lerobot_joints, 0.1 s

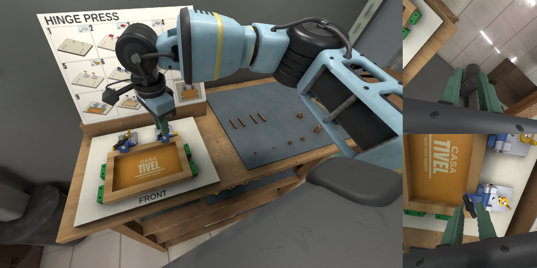R joints 130 21 -92 92 -81 91 -35, 519 -66 107, 0 0 -100, 96 26 0, 20. L joints 146 63 -83 116 -65 111 -96, 401 308 244, 0 0 -100, -42 91 0, 25. Torso joints 368. Base. Head -26 48. Camera 199 -35 417, 60 -29 -74, -44 -90 0
{"right_j1.pos": 130.1, "right_j2.pos": 21.3, "right_j3.pos": -92.3, "right_j4.pos": 91.7, "right_j5.pos": -80.6, "right_j6.pos": 91.2, "right_j7.pos": -35.0, "right_grip.pos": 18, "left_j1.pos": 145.5, "left_j2.pos": 62.6, "left_j3.pos": -82.7, "left_j4.pos": 115.8, "left_j5.pos": -65.1, "left_j6.pos": 111.3, "left_j7.pos": -96.5, "left_grip.pos": 23, "t1.pos": 367.7, "forward.pos": 0.0, "left.pos": 0.0, "turn_left.pos": 0.0, "pan.pos": -26.0, "tilt.pos": 48.0}

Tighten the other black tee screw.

{"right_j1.pos": 128.4, "right_j2.pos": 21.6, "right_j3.pos": -92.5, "right_j4.pos": 92.3, "right_j5.pos": -82.3, "right_j6.pos": 90.3, "right_j7.pos": -43.2, "right_grip.pos": 18, "left_j1.pos": 145.5, "left_j2.pos": 62.6, "left_j3.pos": -82.7, "left_j4.pos": 115.8, "left_j5.pos": -65.1, "left_j6.pos": 111.3, "left_j7.pos": -96.5, "left_grip.pos": 23, "t1.pos": 367.8, "forward.pos": 0.0, "left.pos": 0.1, "turn_left.pos": 0.0, "pan.pos": -25.9, "tilt.pos": 48.0}
